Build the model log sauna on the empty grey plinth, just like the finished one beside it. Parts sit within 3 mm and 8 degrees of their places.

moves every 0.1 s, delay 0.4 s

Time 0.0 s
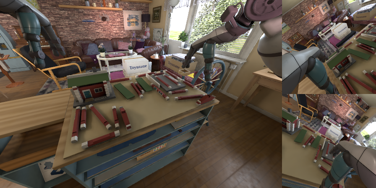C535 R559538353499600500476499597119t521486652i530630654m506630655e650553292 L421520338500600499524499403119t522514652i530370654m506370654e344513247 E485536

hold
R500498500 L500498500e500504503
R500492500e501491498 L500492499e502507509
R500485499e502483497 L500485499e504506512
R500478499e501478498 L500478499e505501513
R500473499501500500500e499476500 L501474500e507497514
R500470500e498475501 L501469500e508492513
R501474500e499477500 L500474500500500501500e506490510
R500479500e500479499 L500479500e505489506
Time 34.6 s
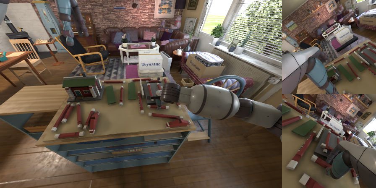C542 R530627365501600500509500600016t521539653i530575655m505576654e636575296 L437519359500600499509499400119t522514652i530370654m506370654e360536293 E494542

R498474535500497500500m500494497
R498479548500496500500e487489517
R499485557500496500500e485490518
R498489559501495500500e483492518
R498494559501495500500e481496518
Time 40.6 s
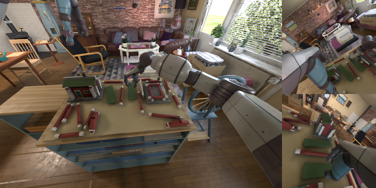C542 R479613404501600500406500534031t521532653i530584655m506584654e592569328 L437519359500600499509499400119t522514652i530370654m506370654e360536293 E494542

R490512496500493500500e487502501
R497507499
R499502500500499500500
hold
hold
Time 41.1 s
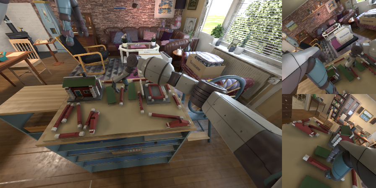C542 R460620396501600500400501491031t521532653i530584655m506584654e572573332 L437519359500600499509499400119t521514652i530370654m506370654e360536293 E494542

hold
hold
R501503500
R501506500
R501511500
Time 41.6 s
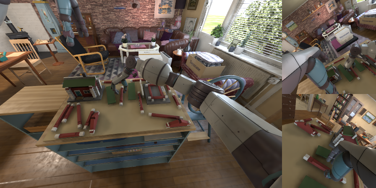C542 R459621396501600500401501489031t521532653i530584655m506584654e571573333 L437519360500600499509499400119t522514652i530370654m506370654e360536293 E494542

R501513500
R501513500
R500511500
R500508500
R500505500
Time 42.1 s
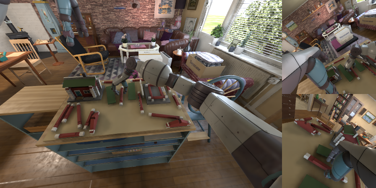C542 R460624396501600500401501489031t521532653i530584655m506584654e571575332 L437519360500600499509499400119t522514652i530370654m506370654e360536293 E494542

R500502500500501500500
hold
hold
hold
Rt501504500i500496500m500497501
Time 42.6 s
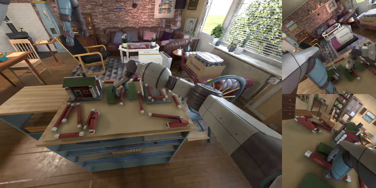C542 R460628396501600500401501490031t521532653i530584655m506584654e571577331 L437519360500600499509499400119t522514652i530370654m506370654e360536293 E494542

R499500500t501506500i500494500m500496501
Ri500494500m500495500
Rt500505500i500494500m500494500
Rt500505500i500494500m500494500
R500499500t500502500i500498500m500494500
Rt500504499i500497499m500499499
R500498500t501511496i499493497m500498498
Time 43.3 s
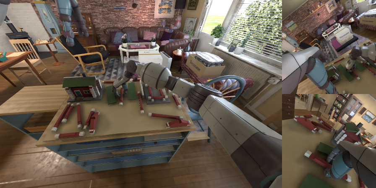C542 R459629396501600500400501490022t522537653i530578655m506580655e571577331 L437519360500600499509499400119t522514652i530370654m506370654e360536293 E494542

R500493500t501518494i499489496m500496497
R501487500t501518494i499488496m500494497
R508478501
R517472502t502517495e515485503
R533471505e527485500
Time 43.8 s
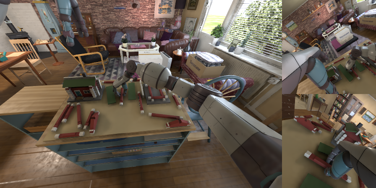C542 R459628396501600500400501490016t522539653i530575655m506576655e571577331 L437519360500600499509499400119t522514652i530370654m506370654e360536293 E494542

R546476506e534488496
R555482507e539492492
R557486507e538494490
R558493507499500500500e537497488
R558496508e536497487
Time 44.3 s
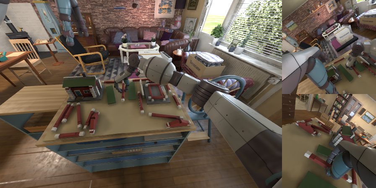C542 R466617397501600501400501490015t521540653i529575655m505575654e577572332 L437519359500600499509499400119t522514652i530370654m506370654e360536293 E494542

R558501508e534498486
R557504508e531500486
R549509507e525502487
R539513505e518503489
R524514503
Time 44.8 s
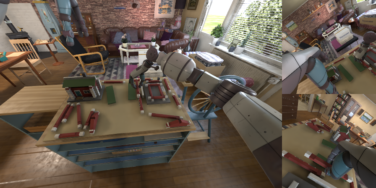C542 R495611400500600501400500490015t521540653i529575655m505575654e597569326 L437519360500600499509499400119t521514652i530370654m506370654e360536293 E494542

R512512502
R503508500
hold
R500500500
hold
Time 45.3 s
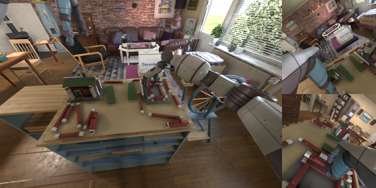C542 R518616403500600500400500491015t521540653i529575655m505575654e608570320 L437519360500600499509499400119t521514652i530370654m506370654e359536293 E494542

R500500500500501500500
R499501500499501499500
R499502500
R499503500499500499500
R500505500499500499500
R500506500
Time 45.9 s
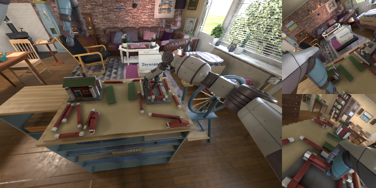C542 R519618403500600500400500491015t521540653i529575655m505575654e609571320 L437519360500600499509499400119t522514652i530370654m506370654e360536293 E494542

R501506500
R501506500
R500506500
R500505500
R500503500
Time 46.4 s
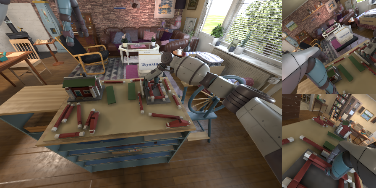C542 R519620403502600498400502491015t521540653i529575655m505575654e608572320 L437519360500600499509499400119t522514652i530370654m506370654e360536293 E494542

hold
hold
Rt500509498i500494498m500497499 Lt500497501i500503501m500503500
Rt501500500i500500501m500499500 Lt500494501i500507501m500507500
Rt500499500i500501500m500501500 Lt500491501i500509501m500510500
